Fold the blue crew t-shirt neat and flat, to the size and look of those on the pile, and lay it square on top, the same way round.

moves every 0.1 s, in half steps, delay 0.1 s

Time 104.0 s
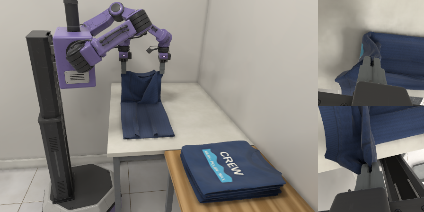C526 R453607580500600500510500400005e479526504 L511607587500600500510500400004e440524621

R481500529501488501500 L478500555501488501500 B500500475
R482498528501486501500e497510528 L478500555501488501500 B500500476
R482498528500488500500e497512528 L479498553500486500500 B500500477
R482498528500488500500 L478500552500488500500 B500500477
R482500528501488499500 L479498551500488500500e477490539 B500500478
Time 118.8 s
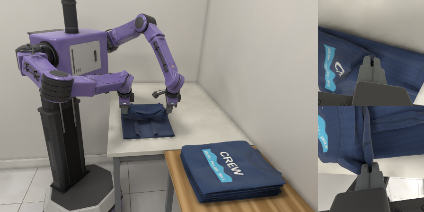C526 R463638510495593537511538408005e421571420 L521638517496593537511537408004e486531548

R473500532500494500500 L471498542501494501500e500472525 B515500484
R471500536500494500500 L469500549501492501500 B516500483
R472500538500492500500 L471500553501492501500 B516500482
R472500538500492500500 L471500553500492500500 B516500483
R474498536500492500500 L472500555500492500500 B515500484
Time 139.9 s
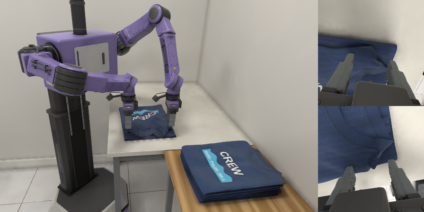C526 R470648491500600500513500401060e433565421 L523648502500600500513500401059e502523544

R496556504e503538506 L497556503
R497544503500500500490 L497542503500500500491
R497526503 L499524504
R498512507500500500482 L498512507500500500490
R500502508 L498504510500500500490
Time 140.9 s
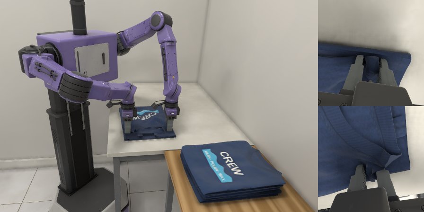C526 R469656494500600500513500401022e435571423 L522656504500600500513500401021e504528541

R498500510500500500490 L498500510500500500493
R498502510500500500495 L498500510500500500491
R498502510 L498500510
R498502510 L498500510500500500494
R498500510 L500502511500500500494
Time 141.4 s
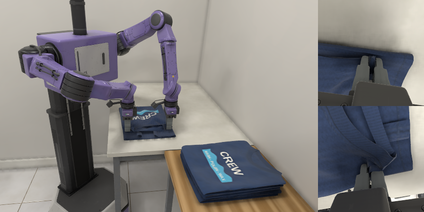C526 R468656496500600500513500401008e437571425 L522656506500600500513500401007e504527542

R498500510 L498502510
hold
L499502504
hold
hold
hold
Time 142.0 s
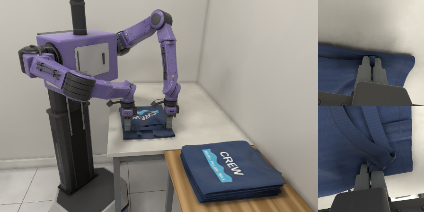C526 R468656497500600500513500401008e437571426 L522656508500600500513500401007e504527542

R500490503 L500492503
R498478507 L500480506
R498464516e506484506 L498466513
R497454525500500500495 L497454523
R495444538 L495444535
R492438549 L493438545
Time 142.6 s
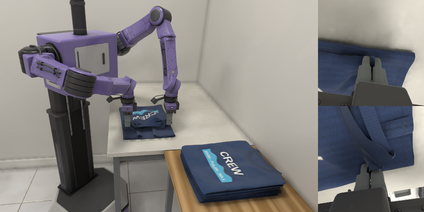C526 R468649501500600500513500401005e439567427 L521649511500600500513500401006e502521547

R492438555e523464536 L492440549
R492444552e522470537 L493446548
R494462537 L495462532
hold
hold
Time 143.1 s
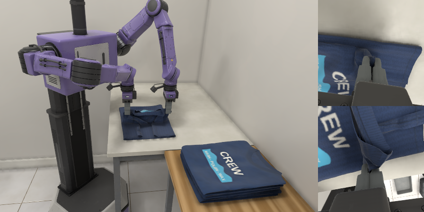C526 R466639510500600500513500401005e442561433 L520639519501600500513500401006e498513557

L500500500
hold
hold
hold
R496494513 L494494517
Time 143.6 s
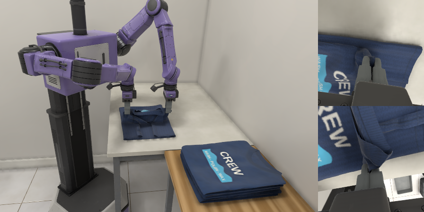C526 R466639510500600500513500401005e442561433 L520639519500600500513500401006e498513557

R491486525 L489486532
R487474538 L488472545
R488464545 L489462549e480472558
R489460544 L492460544e479474559
R492466535 L494466537e482480551
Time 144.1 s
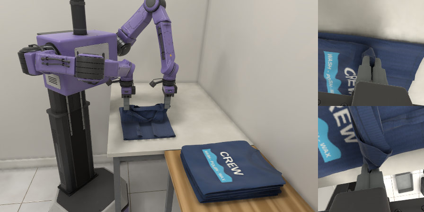C526 R464634517500600500513500401005e445557438 L518634527500600500513500401006e495508565

R495478521 L495478521e487486529
Le493494513
R499496501
L500500500
hold
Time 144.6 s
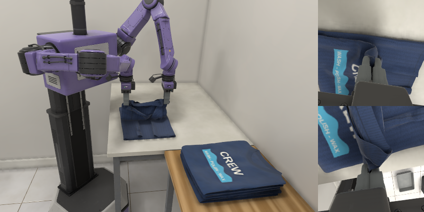C526 R464631520500600500513500401005e446555440 L518631530500600500513500401006e493506569

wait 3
R501500499 L501500499
R504500496 L503500494 B498500501
R507500493 L509500492 B496500503
R512500489500502500500e497510491 L510498487 B493500506
R514498486 L516498485500502500500 B491500509
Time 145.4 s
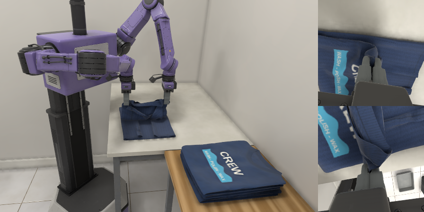C526 R464631520500600500514500401005e445555441 L518631530500600500514500401006e492507570

R520498483 L519498479 B489500510
R522500479500502500500 L525500474500504500500 B488500512
R526500475500504500500 L528500465 B486500513
R529500469500506500500 L530500462500504500500 B485500514
R530500468e491506479 L531500457500506500500 B484500514
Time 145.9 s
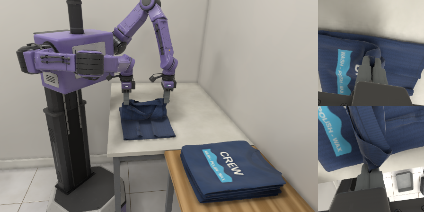C526 R464631522500600500516500401005e442556443 L517631533500600500516500401006e488509574

R530500465499506499500e491510479 L532498455499506499500 B483500515
R532500464500506500500e488508473 L533500451499506499500 B483500515
R530500462500506500500e488500476 L533500451500506500500 B483500515
R530498462500506500500e488498476 L533500451500506500500 B484500514
R529500464499506499500e489504477 L532500453500506500500 B485500513
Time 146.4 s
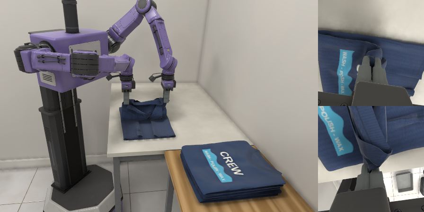C526 R464631522500600500517500401005e437557445 L517631534500600500517500401006e483514579

R526500467499506499500e489504477 L528498454500508500500 B487500512
R523500469500506500500 L525500457 B488500511
R519500471500506500500 L522500459500506500500 B490500509
R515500475500506500500 L516500465499506499500 B492500507
R510500479500506500500 L512500469 B494500505
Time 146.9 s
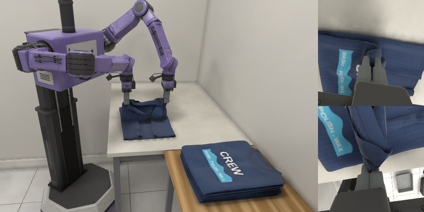C526 R464631522500600500516500401005e433557446 L518631533500600500516500401006e480518580

R506500483 L508500476499504499500
R502500487500504500500 L503500480500504500500
R500500489 L500500483 B500500501
R499500490 L502500484 B500500503
R497500491500502500500 L500498489500502500500 B500500506
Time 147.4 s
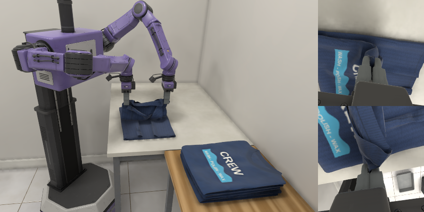C526 R464631520500600500514500401005e432557444 L518631530500600500514500401006e479519579

R497500494 L499498490 B500500508
R497500494500504500500 L497500489500504500500 B500500510
R497500491 L499500484 B500500512
R496500487500504500500 L498500480500504500500 B500500514
R496500484500504500500 L498500474500506500500 B500500516
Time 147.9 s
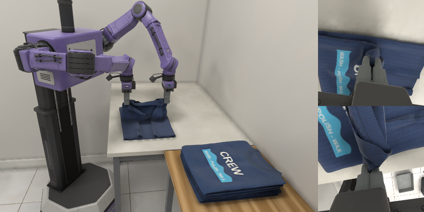C526 R464631521500600500516500401005e435556445 L518631533500600500516500401006e478520580

R495500483500506500500 L496500470500506500500 B500500517
R495500480499508501500e490500481 L496500467500508500500 B500500519
R493500479499508501500e490502481 L498500463500508500500 B500500520
R493500476500508500500 L497500459500508500500 B500500522
R493500473500510500500 L497500456499508501500 B500500522
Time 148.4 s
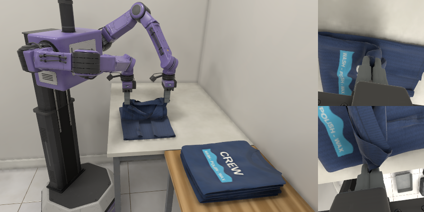C526 R465631523500600500517500401005e440556445 L518631535500600500517500401006e476522583

R492500472500510500500 L495500452500510500500e507516479 B500500524
R492498469500512500500 L495498449500512500500e506516477 B500500524
R491500467500510500500 L497500448500512500500 B500500525
R491500464500512500500 L497500445499512499500 B500500525
R491500464499512501500 L495500443499512499500 B500500526
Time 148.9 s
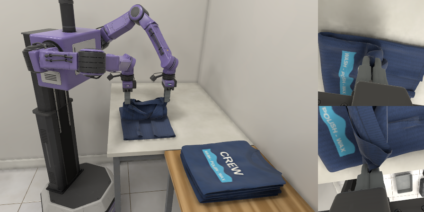C526 R465631524500600500518500402005e445555445 L518631536500600500518500402006e473525585

R491500464499512501500e484498471 L495500441499512499500 B500500526
R491500464499512501500e482500467 L495498441500512500500 B500500526
R491500464500512500500 L495500441500512500500 B500500525
R492500463500512500500 L495500441500512500500 B500500525
R492500463500512500500 L495500441500512500500 B500500524
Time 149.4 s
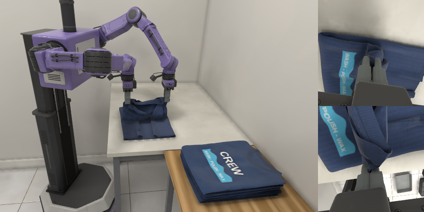C526 R465631524500600500518500402005e450554444 L518631537500600500518500402006e470528586

R491500464500512500500 L495500441500512500500 B500500524
R489498466500512500500 L495500443500512500500 B500500522
R491498467500512500500e481500469 L497500445500512500500 B500500521
R491500467500510500500 L495500446500512500500 B499500520
R492500469499510501500 L495498449500510500500 B499500519
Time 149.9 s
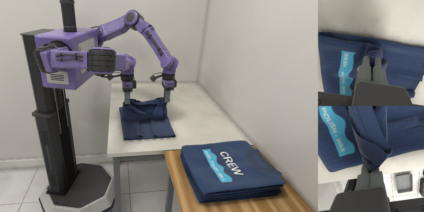C526 R465631523500600500518500402005e454554443 L518631536500600500517500402006e467532585

R492500469499510501500 L495498452499510499500 B500500517
R493500473500510500500 L497498456499508499500 B501500515
R495500474500508500500 L499500459500508500500 B500500513
R495500477500508500500 L499502462500508500500 B500500511
R493500479 L496500465500508500500 B500500509
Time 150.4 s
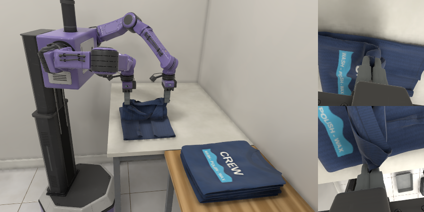C526 R465631522500600500516500401005e456553442 L518631534500600500516500401006e464536584

R493500481500506500500 L496498470 B500500508
R496500484500506500500 L498498474500504500500 B500500506
R497500489 L498500480500504500500
R497500491 L498500483
R497500491500502500500e495506489 L499500487500504500500
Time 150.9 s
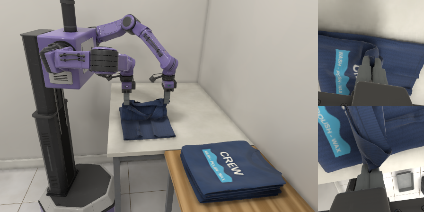C526 R464631520500600500514500401005e456552440 L518631531500600500515500401006e463538582

R499498493 L497500489e506510500
R499498496 Le506508503
hold
hold
hold
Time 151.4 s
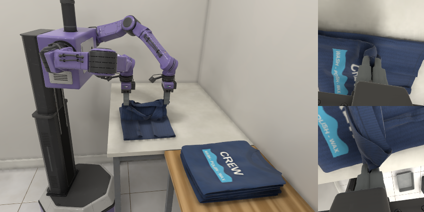C526 R464631519500600500513500401005e455553439 L518631529500600500513500401006e464539582

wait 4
R498498516 L498498518
R497494528500498500500 L497492534500498500500
R493478545 L493476551
R490458556 L492458561
R487438568e523462558 L489438569
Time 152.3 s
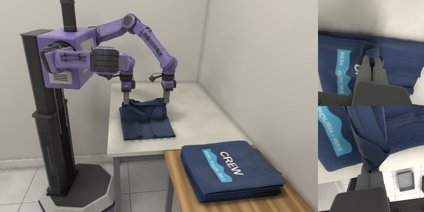C526 R463630524500600500514500401005e458550445 L517629534500600500514500401006e463533587

R484424576e521456565 L484426576
R481416582e517448572 L483416583
R480414586e513444579 L481412587
R480412589e507442582 L483410592
R480412589e503446584 L483410592
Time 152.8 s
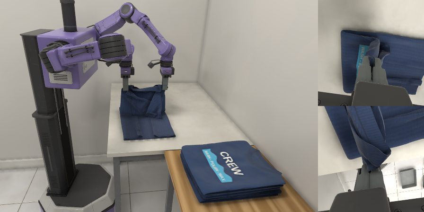C526 R460614540500600500514500401005e462540460 L514614551501600500514500401006e457519602

R480412589e497448583 L483412592
R480414589e493450582 L483414589
R481422587e490458582 L483420589
R481432585e487464582 L483432586
R481462585e490480582 L483460586
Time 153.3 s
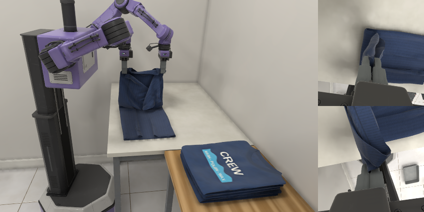C526 R456596558500600500514500401005e460530477 L511596569501600500514500401006e446510617

R483494583e494494583 L484492585
R483530583e501514585 L484528585
R484552582e503526584 L486554586
R484566579e503536584 L486566580
R484570573e500540578 L486568575
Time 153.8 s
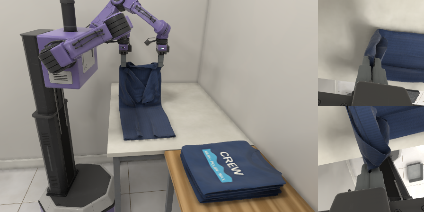C526 R453598575499600499514500401005e460532495 L507598587500600500514500401006e442511629

R486564563e499538568 L487560565
R489554552e496534557 L488552554
R494536534 L492532535
hold
hold
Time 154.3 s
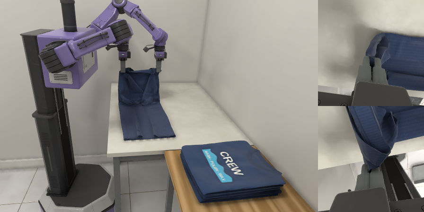C526 R450609587500600500514500401005e459538505 L505609599500600500514500401006e441514636

hold
L500500497
hold
hold
hold
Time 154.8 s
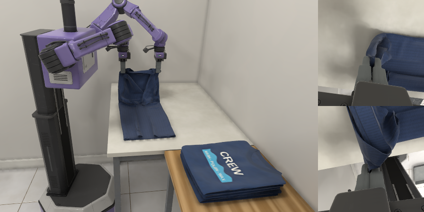C526 R450609587500600500514500401005e459538505 L505609599500600500514500401006e441514636

hold
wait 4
B500500501
R500500497 L501498499 B500500502
L501498496 B500500504
R501500496500502500500 L501500496 B500500505
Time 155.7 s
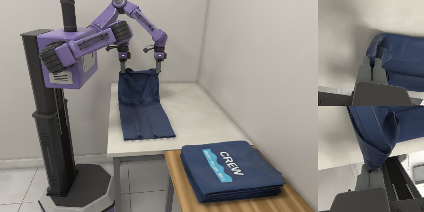C526 R450609587500600500515500401005e459538505 L505609599500600500515500401006e441514636

L503500494500502500500 B500500507
R503500494 L503500492 B500500509
R504500493500502500500 L506500489500504500500 B500500510
R506500492500504500500 L506500486 B500500511
R507498490 L509500480500504500500 B500500512
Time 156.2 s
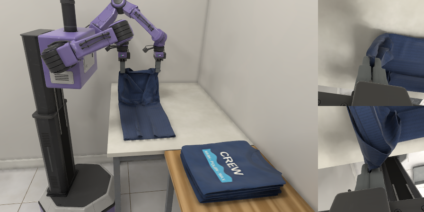C526 R450609588500600500516500401005e461537507 L504609601500600500516500401006e439514636

R507498487500506500500 L509498478500504500500 B500500514
R509500486500506500500 L512498475500506500500 B500500515
R507500485500506500500 L512500472500506500500e517508489 B500500516
R510500485500506500500 L513500471500508500500 B500500518
R510498482500506500500 L515500466500508500500 B500500519
